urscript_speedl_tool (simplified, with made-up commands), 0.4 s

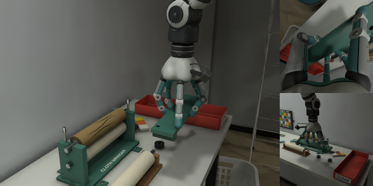R 106 273 674, -1 100 0, -89 -1 46, 55, tips 0 -37 146, 101 -34 139, 20 29 146, -18 29 146, -103 -35 137. Camera 409, 0 32 95, 100 0 0

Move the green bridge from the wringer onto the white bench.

speedl(in_tool([-0.055, -0.077, 0.195, 0.01, 0.00, 0.00]), a=5)
rq_move(190)
set_thumb([0.000, 0.000, 0.000])
set_index([0.000, 0.000, 0.000])
set_middle([0.004, -0.003, 0.000])
set_ring([-0.007, -0.004, 0.000])
set_little([-0.001, 0.000, -0.001])
